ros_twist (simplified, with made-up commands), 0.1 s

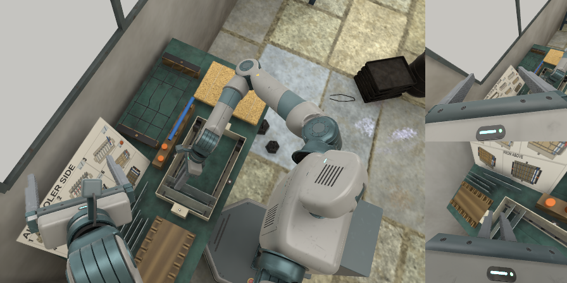R 472 -4 157, 22 57 -80, 42 -79 -45, 20. L 576 199 847, 66 -44 -61, -69 -68 -25, 128. Base. Camera 308 267 1460, 8 -36 -93, -92 -39 7

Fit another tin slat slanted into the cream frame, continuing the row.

right_twist: {linear: {x: 0.098, y: 0.108, z: 0.013}, angular: {x: -0.21, y: -0.15, z: 0.60}}
right_gripper: {position: 0.020}
left_twist: {linear: {x: 0.000, y: 0.000, z: 0.000}, angular: {x: 0.00, y: 0.00, z: 0.00}}
left_gripper: {position: 0.128}
cmd_vel: {linear: {x: 0.000, y: 0.000}, angular: {z: 0.00}}
